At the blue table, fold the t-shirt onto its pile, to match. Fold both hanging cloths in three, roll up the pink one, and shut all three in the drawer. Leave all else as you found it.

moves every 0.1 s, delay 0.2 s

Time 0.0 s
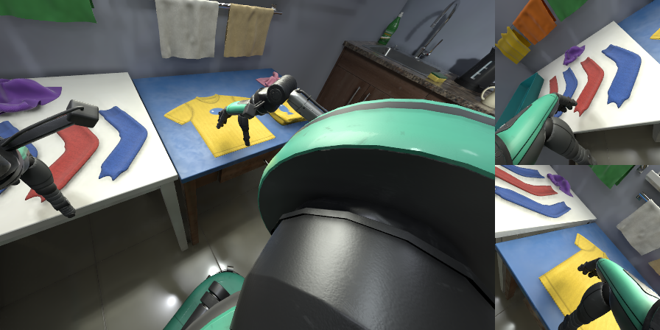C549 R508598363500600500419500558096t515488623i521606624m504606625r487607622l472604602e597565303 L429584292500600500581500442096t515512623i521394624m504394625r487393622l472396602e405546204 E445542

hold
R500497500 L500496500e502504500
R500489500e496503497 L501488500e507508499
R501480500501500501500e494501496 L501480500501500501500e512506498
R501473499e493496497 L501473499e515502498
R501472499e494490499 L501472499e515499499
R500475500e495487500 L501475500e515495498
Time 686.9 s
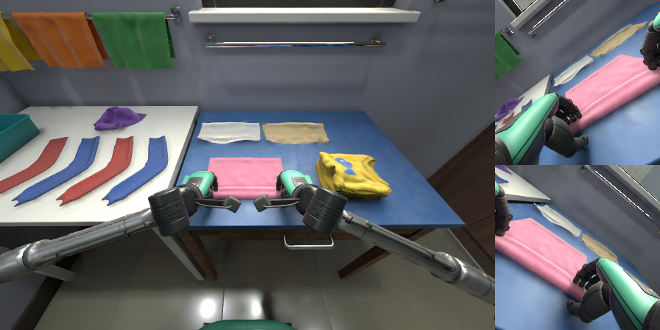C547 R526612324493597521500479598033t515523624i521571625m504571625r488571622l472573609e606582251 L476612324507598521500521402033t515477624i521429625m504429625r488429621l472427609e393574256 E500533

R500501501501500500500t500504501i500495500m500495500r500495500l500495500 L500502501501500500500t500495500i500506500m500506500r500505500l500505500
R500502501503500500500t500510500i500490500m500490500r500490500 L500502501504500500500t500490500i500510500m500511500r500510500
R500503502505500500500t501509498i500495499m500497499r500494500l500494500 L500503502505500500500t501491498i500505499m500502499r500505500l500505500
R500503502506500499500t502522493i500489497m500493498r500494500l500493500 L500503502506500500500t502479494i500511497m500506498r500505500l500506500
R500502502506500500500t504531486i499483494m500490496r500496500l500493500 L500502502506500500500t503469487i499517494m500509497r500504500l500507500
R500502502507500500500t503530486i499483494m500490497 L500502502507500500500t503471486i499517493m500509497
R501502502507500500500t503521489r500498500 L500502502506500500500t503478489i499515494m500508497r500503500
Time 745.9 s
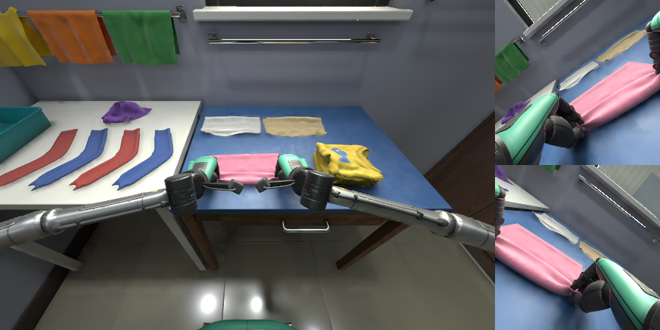C547 R527611341492595531498469595002t516535626i521552626m502552626r488547622l472549609e608566265 L476611339507595531502531405001t516463625i520447626m503447626r488453622l472451609e395564267 E500533

R501495503485500500500m503488494 L498496504485499500500
R501495503485500500500 L499495503485500500500e504489511
R501496503486500500500 L499495503486500500500e505489511
R500496503487500499500 L499496503487500500500m502512494
R500496503487500499500 L499497503487500500500
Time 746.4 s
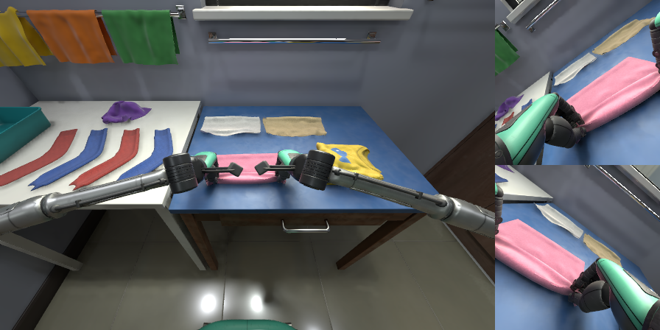C547 R527609341493599513498487599001t516535626i521551626m501550625r488547622l472549609e607563268 L476609340507599514502513401001t516463625i520447626m503448626r488453622l472451609e396561270 E500533

R500497503487500500500t504544477 L499497503487500500500
R500497503488500500500e493492510 L500497503488500500500
R500498503488500500500i497476488 L500498503488500500500
R500498503488500500500 L500498503488500499500
R500499503488500500500 L499498503488500500500
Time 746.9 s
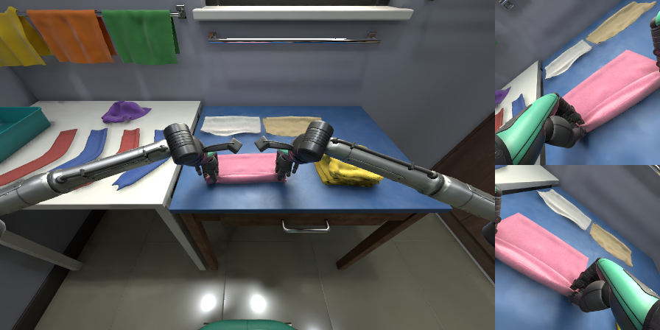C547 R527608341493599493498507600000t516535626i521551626m502550625r488547622l472549609e603561273 L476608340507600493502493400000t516463625i520448626m502448626r488453622l472451609e400558274 E500533

R500500503488500499500 L500499503488500500500
R501500504487500499500 L500500504487500500500
R501500504486500500500 L500500504487500500500
R500499503486499500500 L499500504487500500500
R500500503487499499500 L499500503486500500500
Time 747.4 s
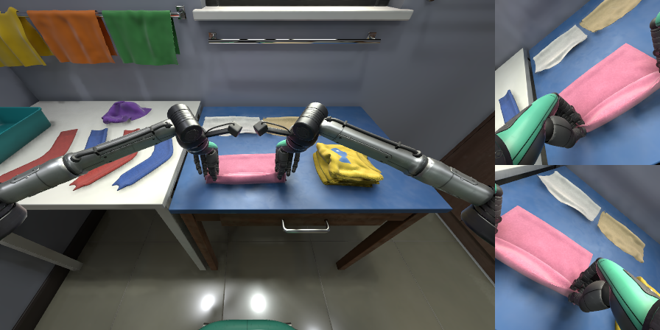C547 R527608342494595470499530595000t516535626i521551626m502549625r488547622l472549609e597559279 L476608341508595470502469405000t516463625i520448626m502449625r488453622l472451609e405557279 E500533

R500501503487500499500 L500500503486500500500
R500501503486500499500 L500500503487500500500
R500501503487500500500 L500500503488500500500
R500500502492500500500 L500500502492500500500
L500500501496500500500
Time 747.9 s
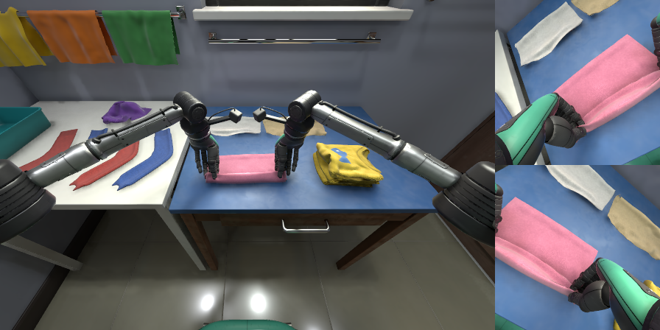C547 R528608343494586450498550586000t516535626i521551626m502549625r488547622l472549609e588558284 L476607342508586450502450414000t516463625i520448626m502449625r488453622l472451609e413556284 E500533

hold
hold
hold
R500501504492499500500 L499501503493499500500
R500502507485499499500 L499501505486499500500
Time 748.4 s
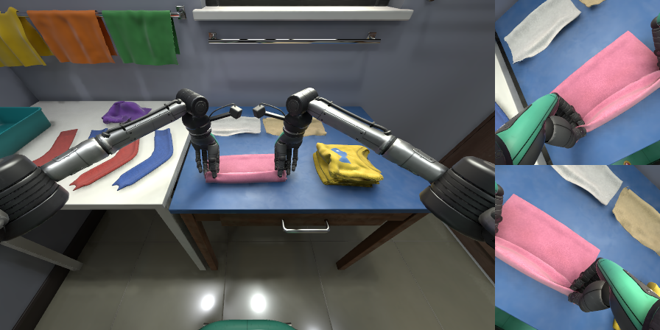C547 R527607344494581442498558581000t516535626i521551626m502549625r488547622l472549609e585558286 L476607342508581441502441419000t516464625i520448626m502449625r488453622l472451609e416556286 E500533

R499502509485498499500 L500501507485499499500
R499501509490499500500m503490495 L500501507490499500500
R500500508495499500500 L500500507495499500500
R500500508 L501500507499500500500
R500501508501500499500 L500501508501500500500
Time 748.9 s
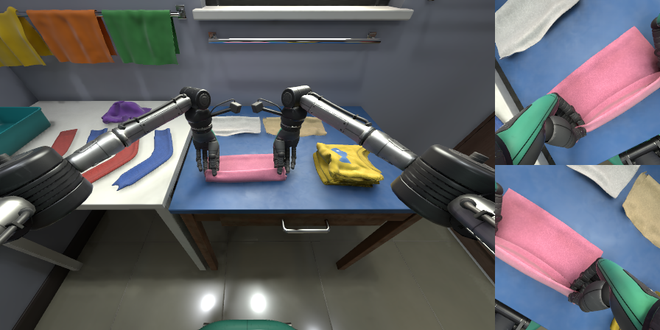C547 R528608346496569428497572569000t516535626i521551626m502549625r488547622l472549609e573555290 L476608344510569428503428431000t516464625i520448625m502449625r488453622l472451609e426555290 E500533

R500502508502500500500 L500502509502500500500
R500502508503500500500 L500501509503500500500
R500501508504500500500 L500500507504500500500
R500500506504500500500 L500500506504500501500
R500501506505500500500 L500501506505500500500
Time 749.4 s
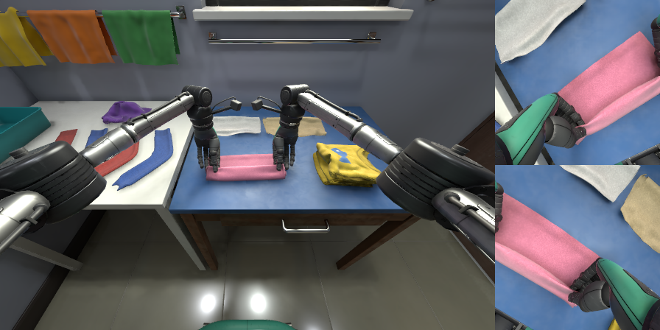C547 R528608350496569428497572569000t516535626i521551626m502549625r488547622l472549609e568554292 L476608348510569428503428431000t516464625i520448626m502449625r488453622l472451609e430554291 E500533

R500501505506500500500 L501501505506500500500e494497500
R500500504506500501500 L500500504506500500500
hold
hold
L500500500
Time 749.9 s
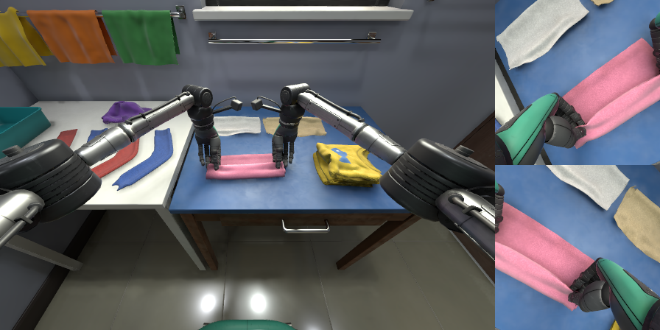C547 R527609354496576435497565576000t517535626i521551626m502549625r488547622l472549609e570554292 L476609352510576435503435424000t516463625i520448626m502449625r488453622l472451609e428553291 E500533

hold
hold
hold
R500498498508500500500t503540481i497479490m503492496r499502500l500502500 L501499497508500501500t503465482i499518491m503508495r500498500l500498501
R499497496516501500500t501520492i499494497m502502499r499507500l499509501e536504489 L502498494516500501500t501483493i500504497m501498498r499489501l498491501
R500497495520501500500t499496498i499512499m500516500r499520500l499519501 L501498494520500501500t499505499i500488500m501485500r500485501l499481501
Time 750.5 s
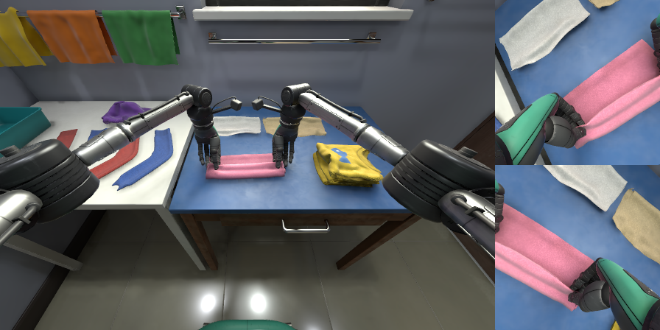C547 R527609354496576436496564576000t517535626i521551626m502549625r488547622l472549609e571554292 L476609352510576436503436424000t516463625i520448626m502449626r488453622l472451609e428553291 E500533

R500499496520500501500t498487499i499513499m500519500r500517500l500520500 L501499496520500500500t498514500i499484501r500483500l500480500
R500501498519500501500t498485499i499518499m501517500r501510499 L500501498519500500500t498516500i500484499m501486499l501487499
R500501499519500501500t499489500i500512500m501508500r501507500l501506499 L500502499519500500500i500491499m501493499r500491499l502494499
R500501500520500501500t500497500i500505500l501502499 L500501500520500501500t500503500i500498499m500497500r500495500
R501501500520500501500t500501500m500499500 L500501500520500501500
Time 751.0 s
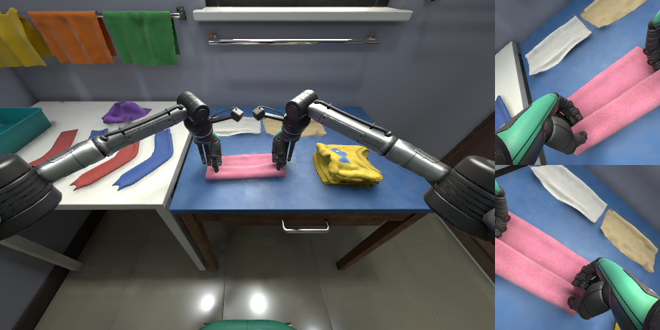C547 R527609354495593463496537593026t515526624i521566625m503568625r487565621l472570610e587557285 L476609352508593463504463407026t515474624i521432626m504433625r487435622l471430610e413556285 E500533

R501501500519500501500l500501500 L500501500519500500500l500499500
R500500500519500501500i500499500 L500501500518500500500
R500501501515500501500 L500501500515500500500
R500502501510500501500e508501494 L501501501510500500500t500499500
L500502501505500500500e497499499
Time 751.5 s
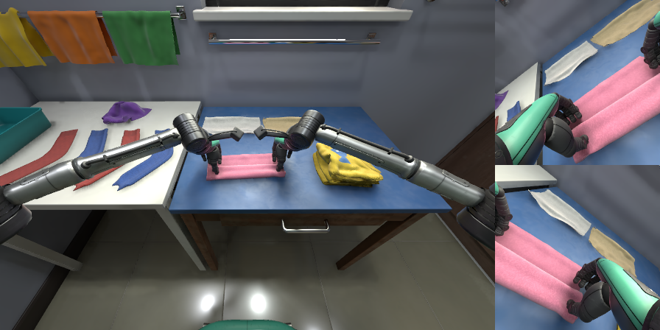C547 R527610355494600493496507600032t515523624i521571625m504570625r488570622l473572609e598560278 L476610353507599493504493400032t515477624i521430625m504430625r487430622l473428609e405558279 E500533

R500502502 L500502502t500498500
Rt500501501 Lt500498500
R500501501
hold
Lt500498500
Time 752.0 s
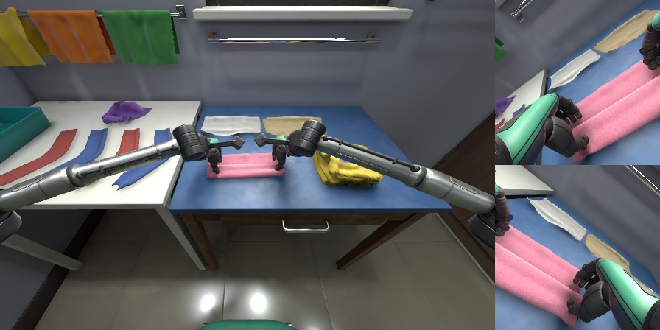C547 R527610356493600505496495600031t515524624i521570625m504570625r488570622l472573609e600560276 L476610354507600506504506400032t515477624i521430625m504430625r487430622l473428609e403558277 E500533

hold
Rt500496499i500503500m500503500r500504500l500503500 L500501501t499501500i500497500m500497500r500497500l500497500
R500499501501500500500 L500500501t499502500
R500498502t499495499 L499498502
R500497502t499496500 L499497502t500502500
R500495501501500500500 L500496502501500501500
R500494501 L500494501t500501500
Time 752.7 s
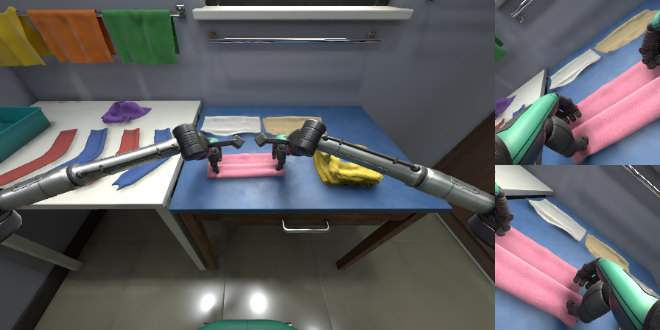C547 R527609356493600505496494600036t515521624i521573625m504573625r488574622l472575609e600560276 L476609354507600506504506400036t515478624i521427625m504427625r487427622l473425609e403558277 E500533

R500493501502500500500 L500493501502500500500
R500492501502500500500t500501500 L500492501502500500500
R500490500503500500500 L500491500503500500500
R500489500503500500500 L500489500503500500500
R501488500503500500500 L500488500503500500500
